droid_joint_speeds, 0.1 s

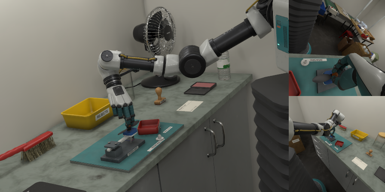R joints 56 17 48 48 -114 -99, 550 -295 107, 0 0 -100, -17 99 0, 6, tips 16 36 123, 24 55 125, 7 58 125, -10 43 56, -22 42 51. Torso joints 456. Base. Camera 709 1344 742, -13 -94 -31, -97 18 -14

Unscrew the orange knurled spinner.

[-0.03, 0.01, 0.06, 0.04, 0.02, 0.08, 1.00, 0.011, -0.080, 0.035, 0.013, 0.044, 0.020, 0.003, 0.046, 0.024, 0.000, 0.000, 0.000, 0.000, 0.000, 0.000, 0.000, 0.000, 0.000, 0.00]
